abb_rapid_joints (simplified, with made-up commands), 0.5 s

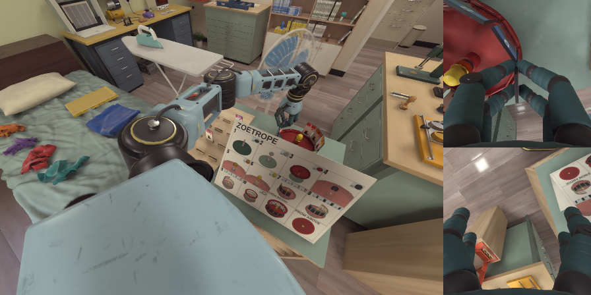R joints 128 55 -106 110 -65 97 144, 418 -215 355, 0 0 -100, 0 100 0, 112, tips 19 -66 131, 19 66 131, -19 66 131, -19 -66 131. L joints 76 42 -76 59 -101 87 114, 592 337 135, 1 -1 -100, -13 99 -1, 0, tips 18 6 131, 19 -8 131, -19 -7 131, -19 7 130. Torso joints 753. Base. Head 59 54. Camera 92 63 623, 30 50 -81, 85 -52 0
T_ROB_R: MoveAbsJ [128.1,54.5,-106.1,110.1,-64.6,97.3,144.1], v10, fine, tool0;
T_ROB_R: g_MoveTo 111.7;
T_ROB_R: Set_thumb [18.6,-65.9,131.2];
T_ROB_R: Set_index [18.6,65.7,131.2];
T_ROB_R: Set_middle [-18.6,65.7,131.2];
T_ROB_R: Set_ring [-18.6,-65.7,131.2];
T_ROB_L: MoveAbsJ [75.8,41.7,-76.3,59.2,-100.8,87.4,113.7], v10, fine, tool0;
T_ROB_L: g_MoveTo 0.0;
T_ROB_L: Set_thumb [18.4,5.9,131.1];
T_ROB_L: Set_index [18.6,-8.1,131.0];
T_ROB_L: Set_middle [-18.6,-6.7,130.8];
T_ROB_L: Set_ring [-18.6,7.3,130.3];
Set_torso [752.7];
Set_base [0.0,0.0,0.0];
Set_head [58.6,54.0];

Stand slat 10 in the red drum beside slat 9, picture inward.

T_ROB_L: MoveAbsJ [74.5,41.2,-76.5,58.2,-101.1,85.7,113.3], v30, fine, tool0;
T_ROB_L: Set_thumb [18.3,-12.0,121.5];
T_ROB_L: Set_index [18.6,17.3,116.4];
T_ROB_L: Set_middle [-18.6,18.2,116.0];
T_ROB_L: Set_ring [-18.6,-14.8,117.0];
Set_base [0.2,-0.1,0.0];
Set_head [58.5,53.9];
